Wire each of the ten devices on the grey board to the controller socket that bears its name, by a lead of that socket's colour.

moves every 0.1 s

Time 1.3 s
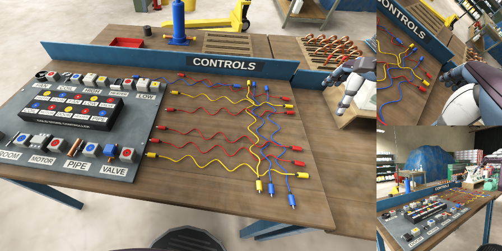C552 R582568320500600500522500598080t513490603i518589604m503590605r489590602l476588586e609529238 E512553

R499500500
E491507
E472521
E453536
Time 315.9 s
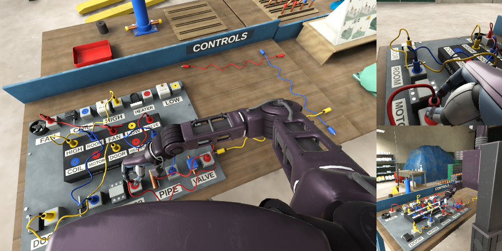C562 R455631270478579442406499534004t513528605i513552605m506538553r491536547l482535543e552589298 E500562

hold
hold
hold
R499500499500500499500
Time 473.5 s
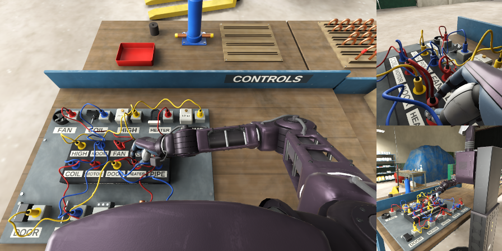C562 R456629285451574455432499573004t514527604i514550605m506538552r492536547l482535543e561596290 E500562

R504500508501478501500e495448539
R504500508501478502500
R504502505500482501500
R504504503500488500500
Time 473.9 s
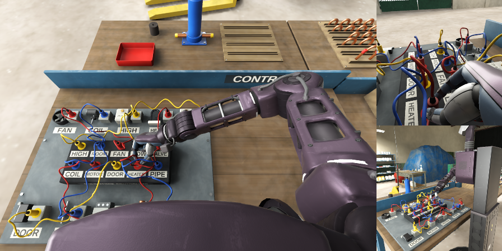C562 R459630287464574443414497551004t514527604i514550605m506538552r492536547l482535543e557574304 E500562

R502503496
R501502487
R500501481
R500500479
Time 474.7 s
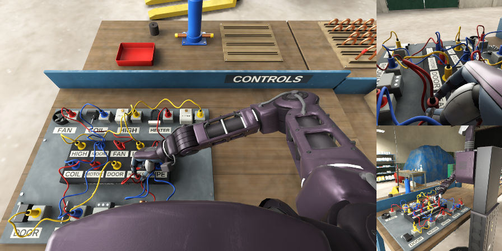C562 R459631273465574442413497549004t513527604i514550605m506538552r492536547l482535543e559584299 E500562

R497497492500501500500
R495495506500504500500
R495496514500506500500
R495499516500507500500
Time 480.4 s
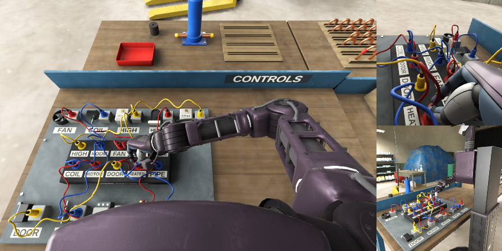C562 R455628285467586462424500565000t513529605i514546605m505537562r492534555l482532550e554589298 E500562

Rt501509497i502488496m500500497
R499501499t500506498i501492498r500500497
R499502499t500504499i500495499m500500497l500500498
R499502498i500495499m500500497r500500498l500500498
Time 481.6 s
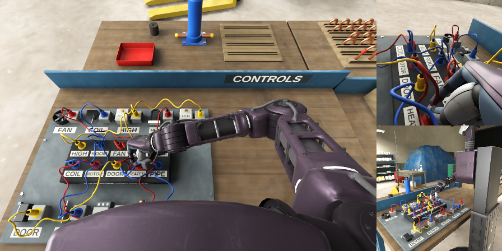C562 R455629286466586462424499565000t514529604i515544606m505537554r492535548l482535543e554589298 E500562

R501513500
R500510500
R500509500r500501499
hold
hold
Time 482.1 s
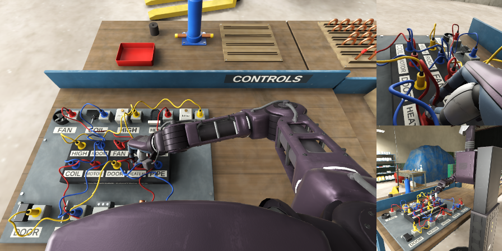C562 R455630286466586462424499565000t514528604i515543605m505538553r492536547l482535543e554590297 E500562

R500503499500500499500t499510497i500492496
R499499499500500500500t499503499i500501499m500499504r500498502l501499503
R499498499t498494500i498512500m500500506r500499504l501498506
Rt499491500i498515500m500499508r500499505l500499504
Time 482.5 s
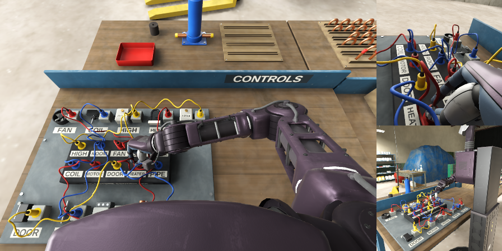C562 R455629285466586462424499565004t513526604i514549605m505537558r492535550l482534547e555590297 E500562

Rt499490500i498515500m500499504r500499504l500499502
Rt500494500i499507500m500499503r500500502l500500501
Rt500498500m500500502r500500502l500500501
Rr500500502l500500501
R500499501l500500501
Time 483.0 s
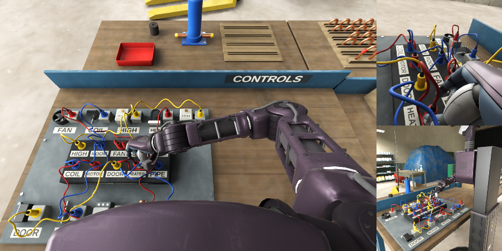C562 R455629285466586462424499565016t512519604i512560605m505536562r492534554l482533548e555590297 E500562

R503492505r500500502l500500501
R507482510
R512471515r500500501e513472513
R514462519500501500500l501499501e516465514
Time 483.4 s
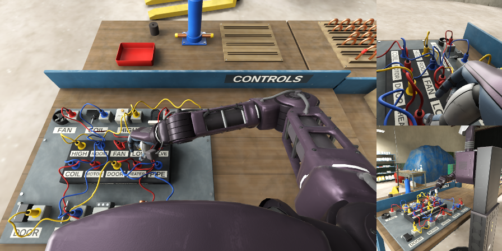C562 R459620290466586462424498565016t512519604i512560605m505536563r492534555l482533549e558584300 E500562

R516455522500506500500e519465511
R518452523500511500500e520469506
R522453528500516500500e522471502
R525457533500519500500e524472499
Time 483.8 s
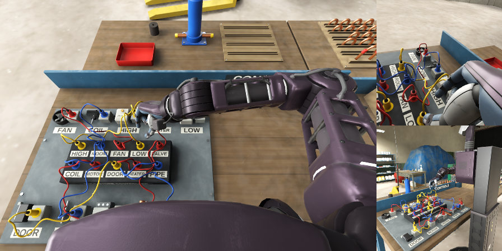C562 R467601301459586469437498578016t512519604i512560605m505536563r492534556l482532550e566570303 E500562

R530466540500521500500
R534476547500522500500
R537488551500522500500
R537498551500519500500
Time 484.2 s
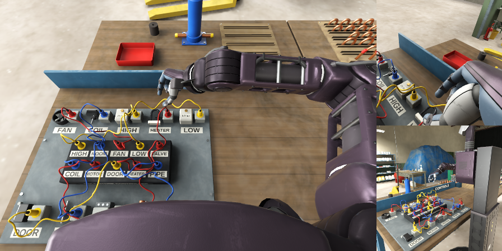C562 R482592321452586483464498593016t512519604i512560605m505536563r492534556l482532550e577563299 E500562

R533504545500515499500
R525506536500509499500e512496492
R516508524501505500500e509497494
R510508515501502500500e505500496
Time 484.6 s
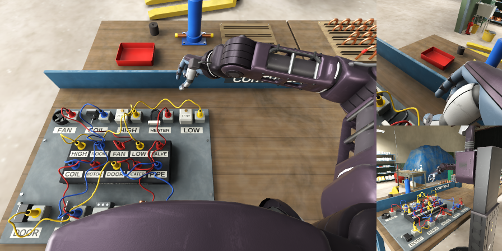C562 R492595335450586489475498597016t512519604i513560605m505536563r492534556l482532550e583561295 E500562

R504505506
hold
R499500499
hold
B499501500
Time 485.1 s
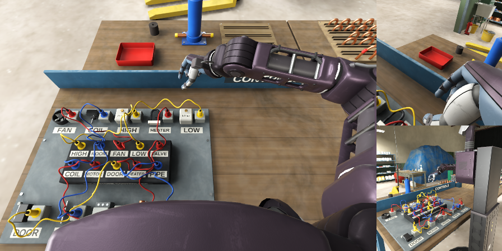C562 R493596336450586489475498597016t512519604i512560605m505536563r492534556l482532550e584562294 E500562

B495508500
B487520500
B479533501
B473543501
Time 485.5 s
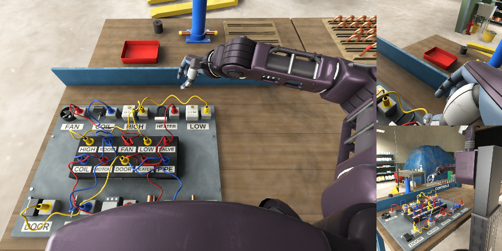C562 R492596335450586488475498597016t512519604i512560605m505536563r492534556l482532550e585562295 E500562

B469548501
B470547500
B475539501
B482528501
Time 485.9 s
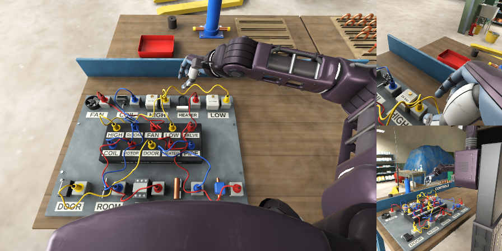C562 R493596336451586489475498597016t512519604i513560605m505536563r492534556l482532550e587562296 E500562

B491513500
hold
R503501502
hold
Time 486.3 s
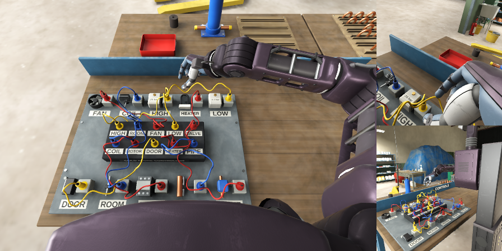C562 R493596336450586489475498597016t512519604i512560605m505536563r492534556l482532550e583562294 E500562

hold
hold
hold
hold
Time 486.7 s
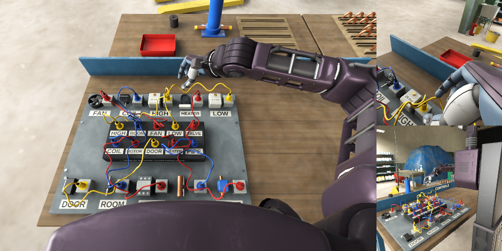C562 R493596336450586489475498597016t512519604i513560605m505536563r492534556l482532550e584562294 E500562

hold
hold
hold
hold
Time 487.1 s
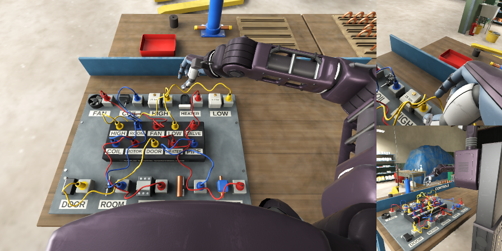C562 R493596336450586489475498597016t512519604i513560605m505536563r492534556l482532550e584562294 E500562

hold
hold
hold
hold
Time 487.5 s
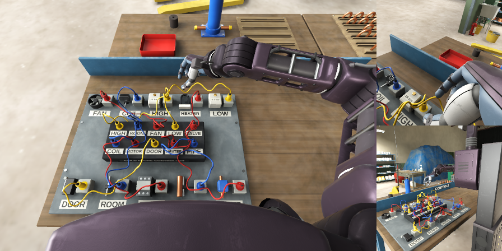C562 R493596336450586489475498597016t512519604i513560605m505536563r492534556l482532550e584562294 E500562

done
